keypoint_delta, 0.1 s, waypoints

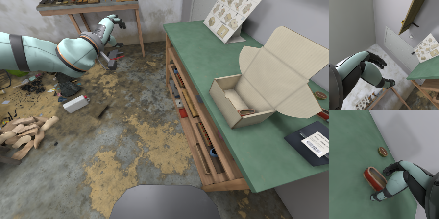R 739 454 289, 0 100 0, 74 0 67, 67, tips 12 0 105, 18 79 106, 3 79 105. L -155 200 467, 27 58 77, -19 82 -55, 44, tips 12 -11 104, 18 -67 105, 4 -67 105. Base. Head 1 44. Camera 1300, 0 82 58, 100 0 0

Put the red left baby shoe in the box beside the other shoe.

R500507499496501498503501504t500501500i500499500m500499500 L500499500498505498501497503t500500500i500500500m500500500 B500500500 E498500
